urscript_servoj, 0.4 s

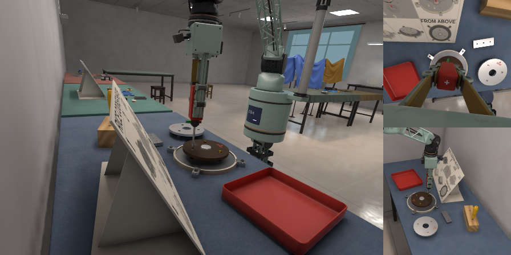R joints -28 50 72 0 58 44, 869 439 193, 0 0 -100, -29 -96 0, 41. Torso joints 157. Camera 1217 1007 336, -49 -82 -30, -87 49 8
servoj([-0.4805, 0.8778, 1.2609, 0.0038, 1.0073, 0.7706])
rq_move(196)
set_torso([0.157])

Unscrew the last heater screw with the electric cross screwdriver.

servoj([-0.4809, 0.8838, 1.2599, 0.0027, 1.0048, 0.7710])
rq_move(213)
